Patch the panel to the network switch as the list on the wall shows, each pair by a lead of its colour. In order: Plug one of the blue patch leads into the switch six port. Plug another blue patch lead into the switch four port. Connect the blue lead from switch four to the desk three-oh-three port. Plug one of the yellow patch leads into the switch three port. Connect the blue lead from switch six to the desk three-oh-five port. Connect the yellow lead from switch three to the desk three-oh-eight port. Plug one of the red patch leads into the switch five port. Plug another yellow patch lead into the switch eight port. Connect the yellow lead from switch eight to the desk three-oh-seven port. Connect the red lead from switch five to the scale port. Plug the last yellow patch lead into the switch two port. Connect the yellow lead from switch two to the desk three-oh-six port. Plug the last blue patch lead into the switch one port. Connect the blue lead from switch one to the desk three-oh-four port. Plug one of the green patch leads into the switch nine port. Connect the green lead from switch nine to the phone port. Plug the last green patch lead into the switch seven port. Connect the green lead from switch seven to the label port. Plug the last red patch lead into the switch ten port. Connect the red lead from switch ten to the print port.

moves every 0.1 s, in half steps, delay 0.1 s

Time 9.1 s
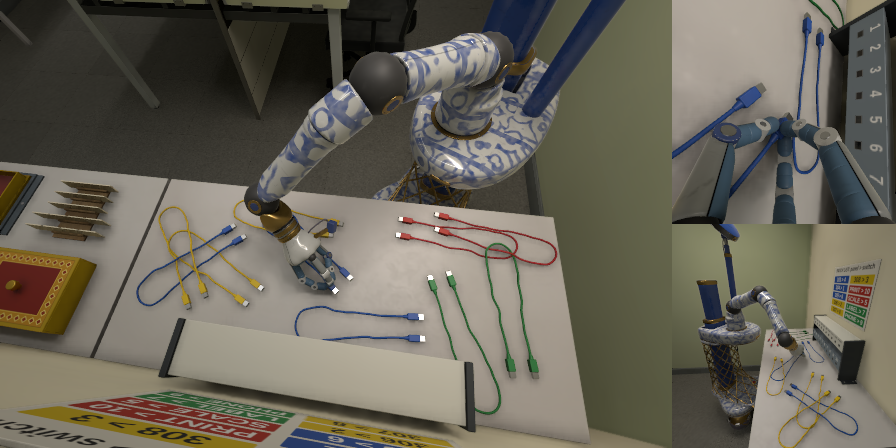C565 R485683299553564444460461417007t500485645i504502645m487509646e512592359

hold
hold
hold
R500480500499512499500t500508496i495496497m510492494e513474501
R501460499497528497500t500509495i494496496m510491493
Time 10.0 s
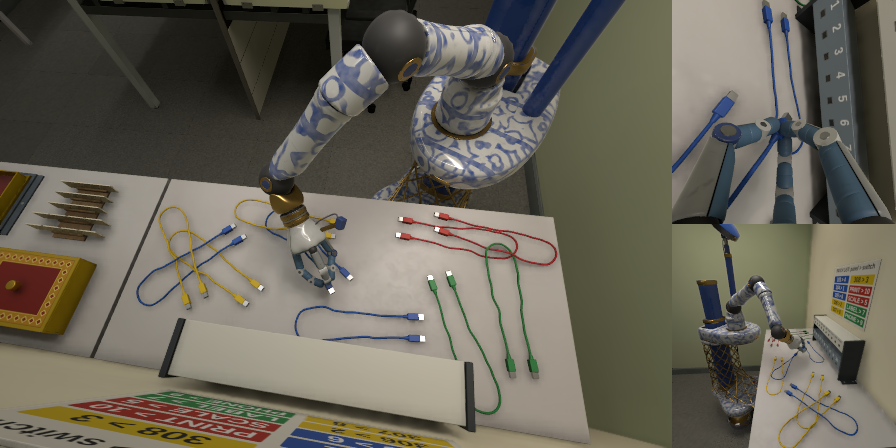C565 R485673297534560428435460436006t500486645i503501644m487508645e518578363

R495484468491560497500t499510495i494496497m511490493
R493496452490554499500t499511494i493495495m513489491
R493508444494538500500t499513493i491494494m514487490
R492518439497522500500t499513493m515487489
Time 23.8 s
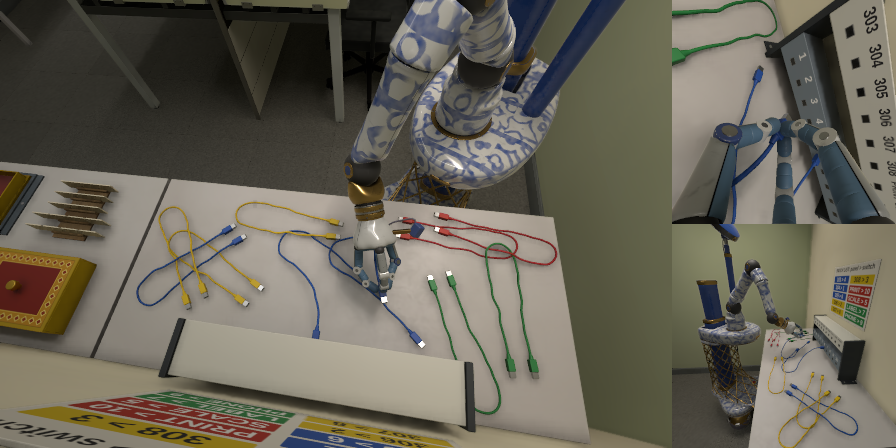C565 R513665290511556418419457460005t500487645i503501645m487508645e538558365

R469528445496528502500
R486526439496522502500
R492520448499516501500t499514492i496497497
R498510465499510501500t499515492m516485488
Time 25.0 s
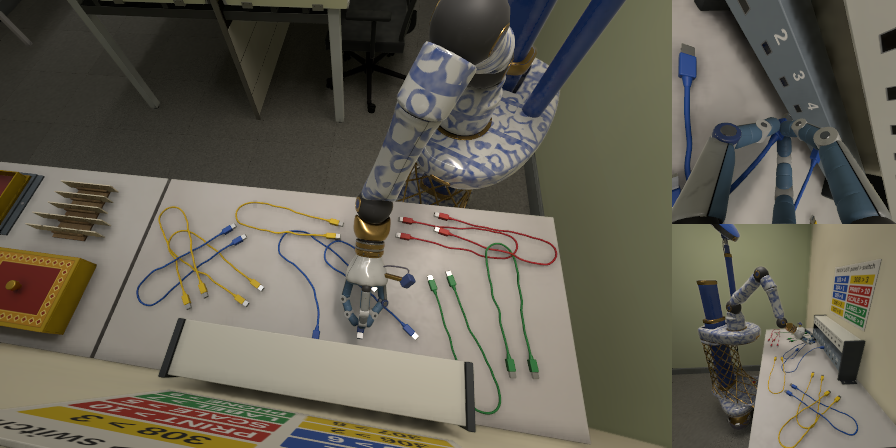C565 R504673274489554417412456483006t500486645i504501644m487508645e539567353

R494496480499508501500
R494496477
R497498480500504500500
R497500483500502500500
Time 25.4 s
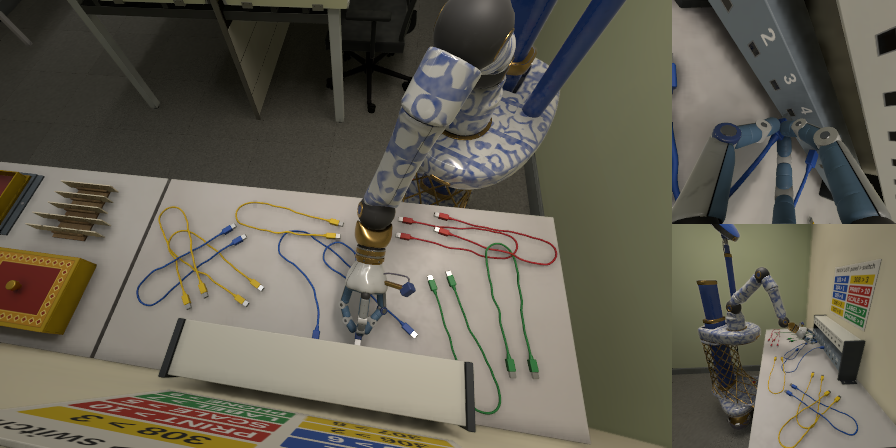C565 R503672270485554417411455487006t500486645i504501644m487508645e540568351

R497498486
R498498493
Rt499511494i497499499m511488492
R498500496t499513494i496498499m513487491
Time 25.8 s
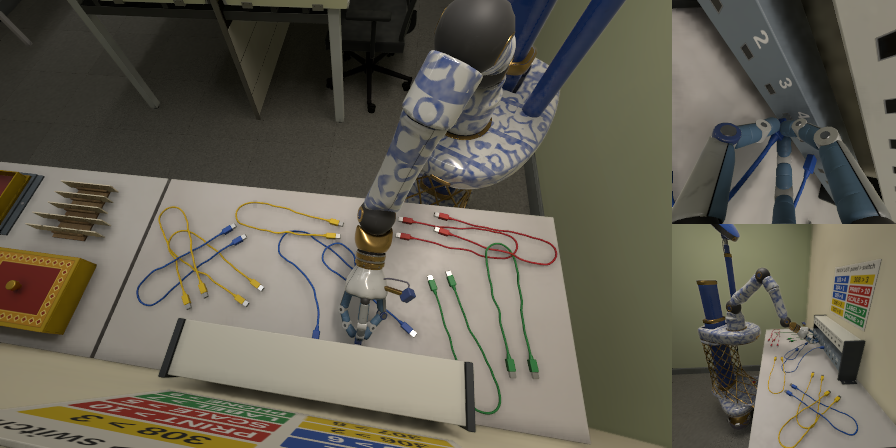C565 R503672268485554417411455487006t500486645i504501644m487508645e541568351

Rt499514493i495497498m515486489
Rt499518490i490494494m519483485
R497502492t499526483i480488484m528478475
R495504485t499527481i478487482m530478472
R494506480t499527481
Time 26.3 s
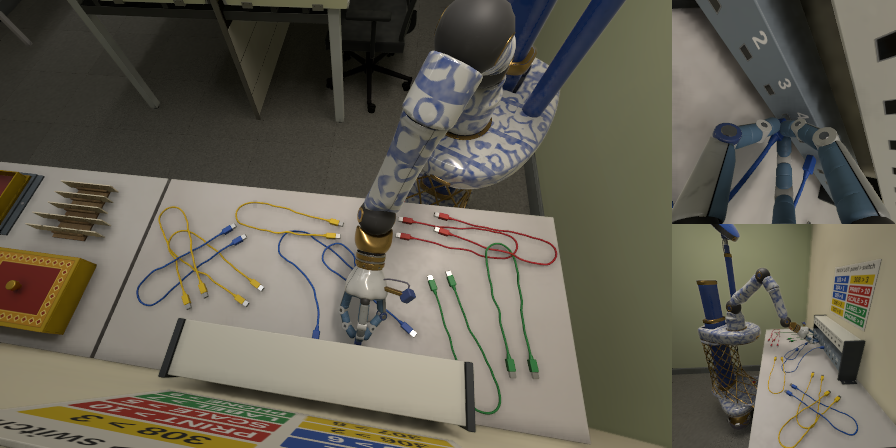C565 R503672267485553417411455488005t500487645i503501644m487508645e541569350

R494510477t499527481i479488483m530478472
R495510479t500524485i472485472m530482475
R498506484
R498506487
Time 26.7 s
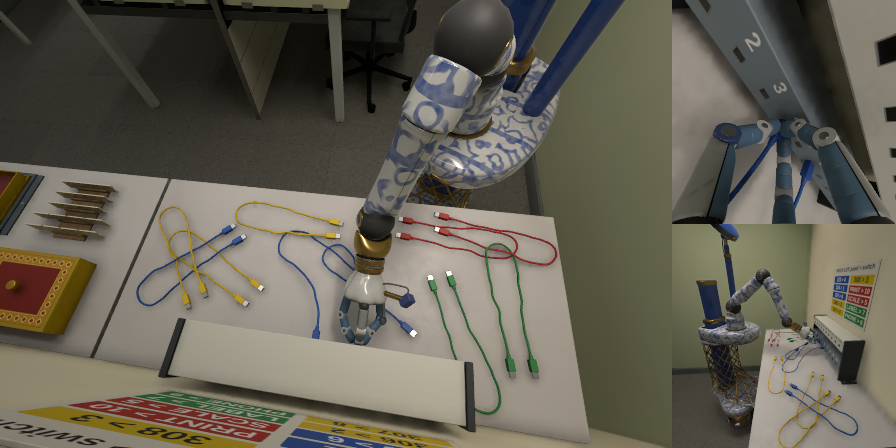C565 R502672265485553417411455488004t500487644i503500644m487507645e540570349

R497508489i473485473m531482475
hold
hold
R498504493t500513494i485492489m517490490
R499502499t500499500i499500500m501500500
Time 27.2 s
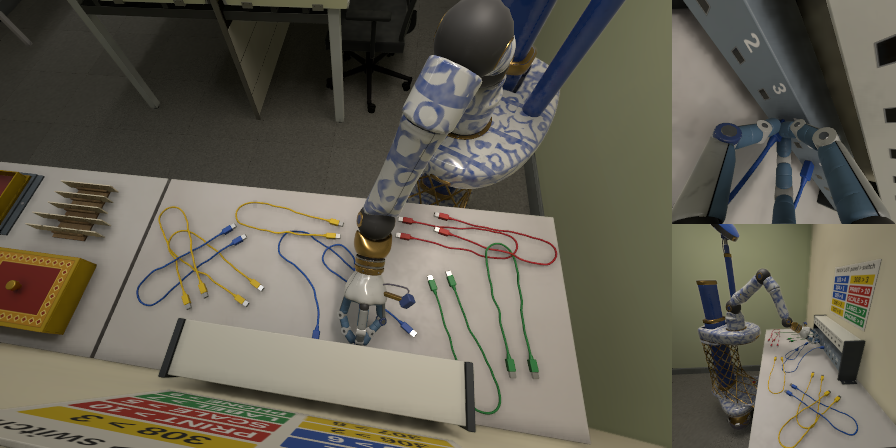C565 R502672265485553417411455488004t500487644i502500643m487508645e540570349

R499500499i501501500m499500500
R499500499t500499500i502501500m499500500
R500500506t500499499i503501500m499500499
R502498513t500498499i503501500m499500499
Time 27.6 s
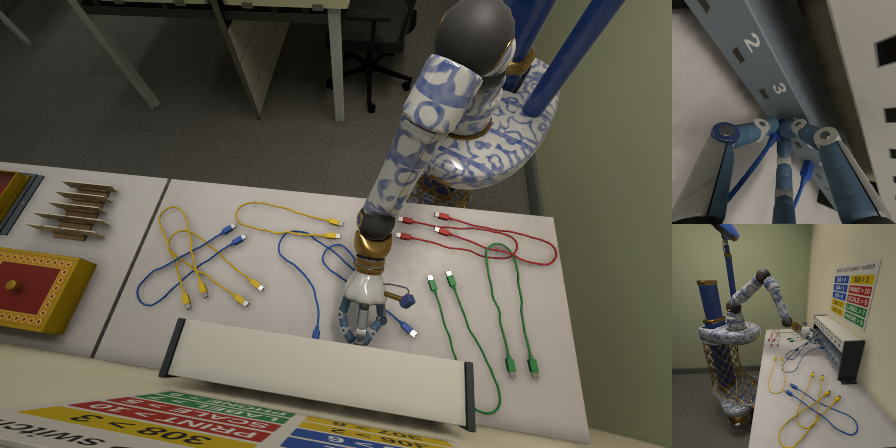C565 R502672265485553417411455487008t500484645i503501643m485509646e541569350

R502498518i502501500m499500499
R503498520
R503498511t500499501i504503501m499500501
Rt500499502i510507502
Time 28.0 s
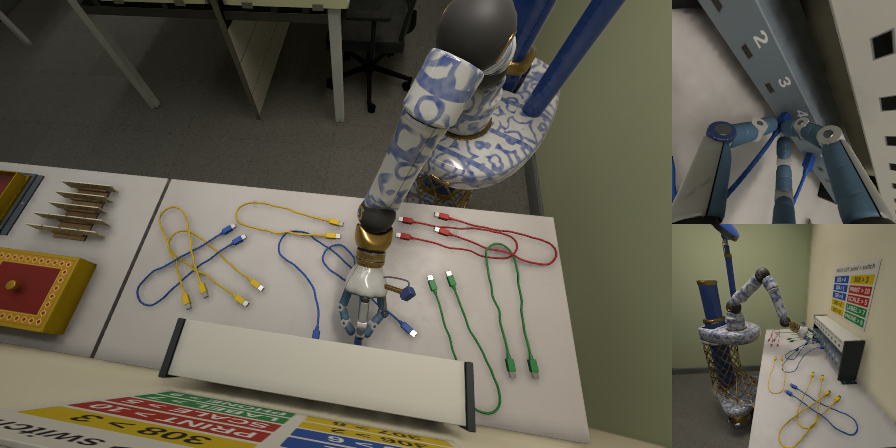C565 R503672269485553417411455488012t500483644i506502643m484509645e541568351

R500500500t500499502i510507503
Rt500499501i508505502m500501501
R500498503t500499501
R502486516i502502501
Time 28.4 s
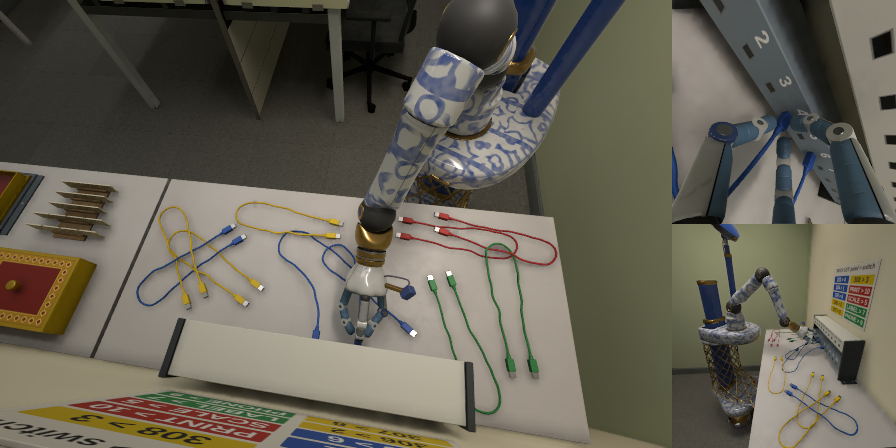C565 R503672269485554417411455488022t500481646i516509646m483510646e541567351

R503472528500500497500
R505460538500502489500
R507456545501502479500
R509460545502504463500
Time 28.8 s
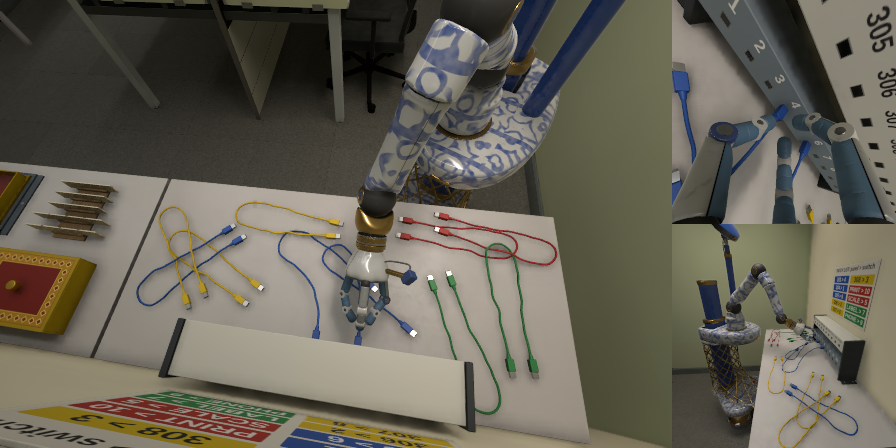C565 R504665276487554417409461489023t500481647i517510647m483510646e542562356

R515466542503508448500
R520484531507510443500
R524498518510510440500
R527506509514510439500
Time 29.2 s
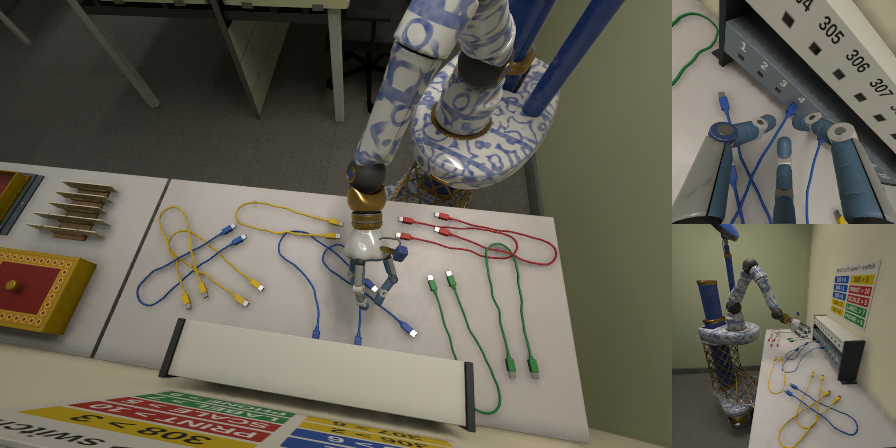C565 R509660284506559420400504496023t500481647i517510647m483510646e538556369

R527512507519512440500
R528516505523514442500
R530518501526516444500
R530520501530516448500
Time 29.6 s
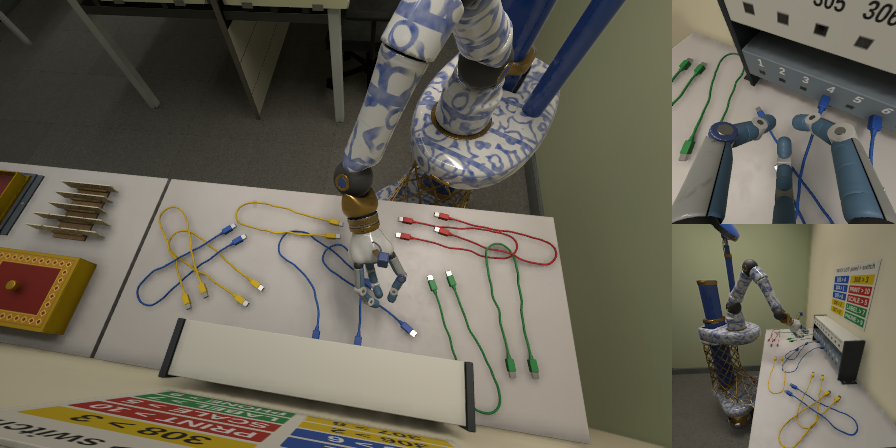C565 R515662285523564427409542508023t500481647i517510647m483510646e535558369

R531524499533518448500
R531530494536520451500
R529540489539520457500
R524554481535518464500
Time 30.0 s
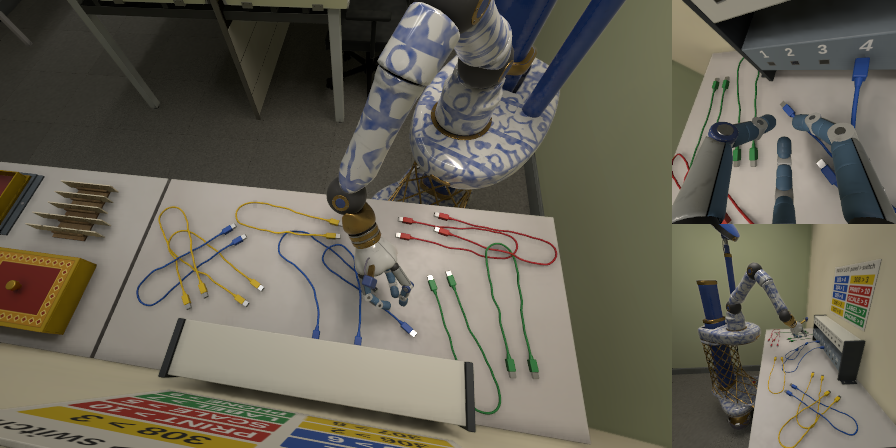C565 R524670285542570442437568537023t500481647i517510647m483510646e534564360

R517562477528514474500
R510550481518510484500
R507532487510506493500
R503516494
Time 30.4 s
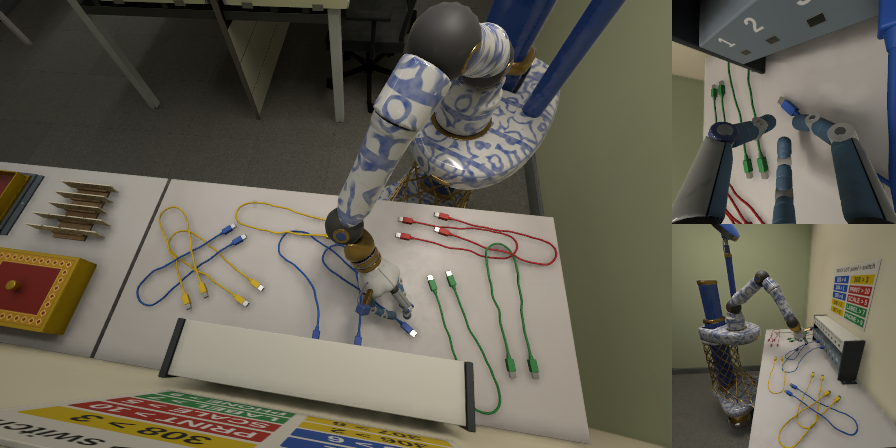C565 R526681281548572449450569551023t500481647i517510647m483510646e532572353

R500504497500502500500
hold
hold
R507506487500498500500
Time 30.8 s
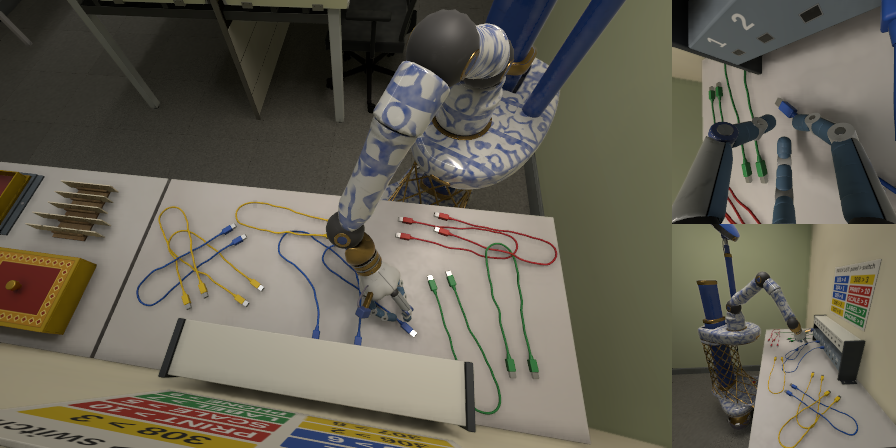C565 R527682280547572449451569552023t500481647i517510647m483510646e532574351

R515512476500496500500
R516516474500494500500
R512516479
R507518487
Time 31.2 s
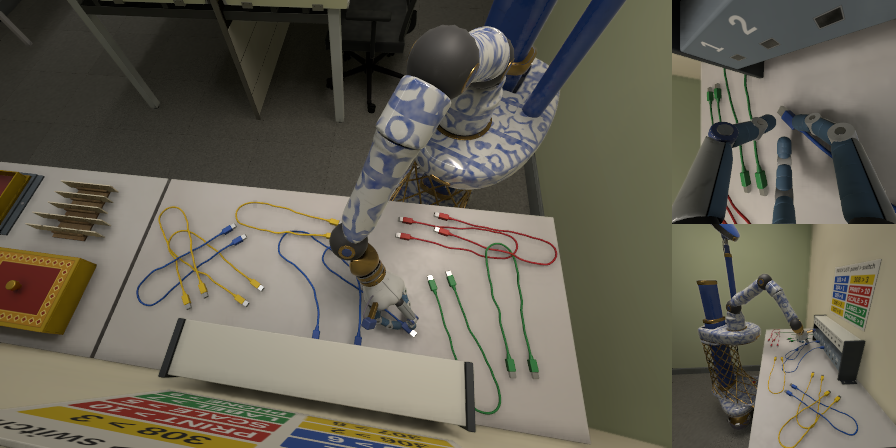C565 R529685276549572451449569551023t500481647i517510647m483510646e533577348

R503520494
R500518497
R500516500
R501510501500498500500
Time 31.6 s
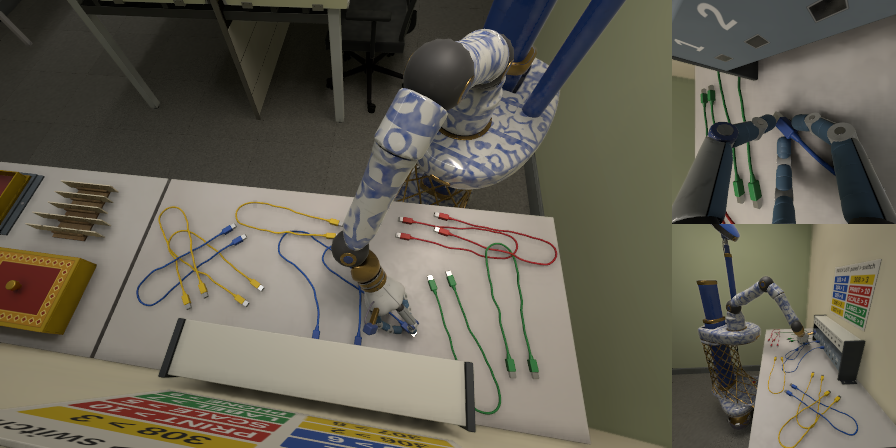C565 R530689275549572451449569551021t500481647i516508646m484508646e532581346

Ri501502501m499502501
Rt500505500i496500501m503500501
hold
Rt500505500i496500501m503501501
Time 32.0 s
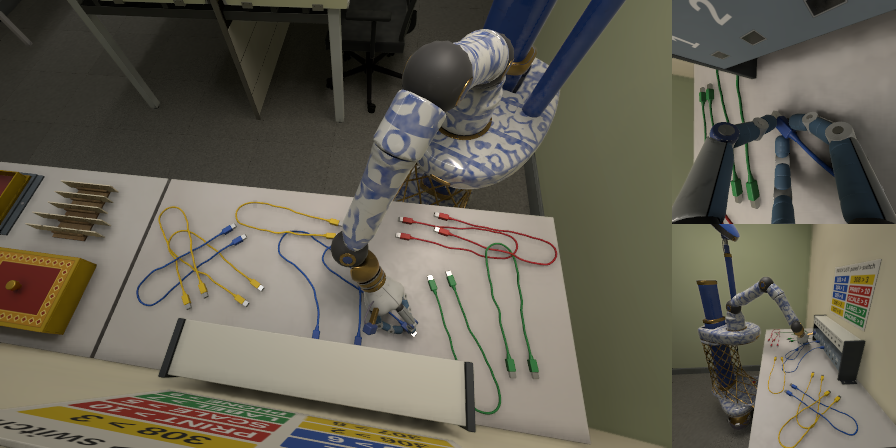C565 R530689275549572451449569550015t500484647i514505646m485506646e531582346

Rt500505500i500503501m499503501
Rt500505500i500503500
Rt500505500
Rt500501499i497501499m502502500
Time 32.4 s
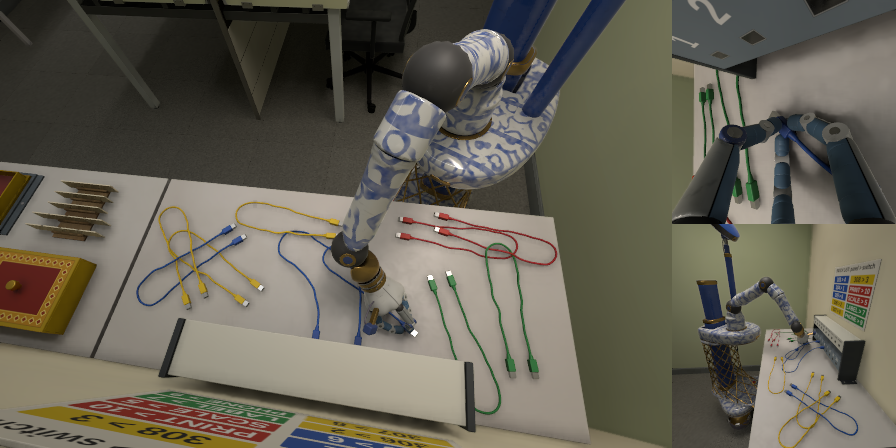C565 R530689275549572451449569550012t500489647i514505646m485506646e531582346

Rt500504497i492498497m507499497
Rt500507495i487495494m511496495
Rt500509495i486495493m513495494
R500498500i487495494
R500490500t500507497m512496495
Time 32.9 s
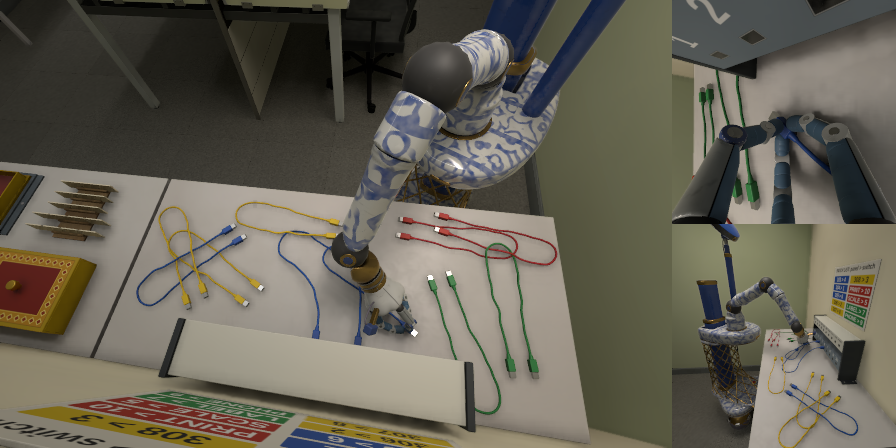C565 R530689274550572451449569550009t500491645i513505646m487505645e531582346

R500480500
R501472501t500504498i486495493m513496493
R501472501
R500476500t500503498m514496493
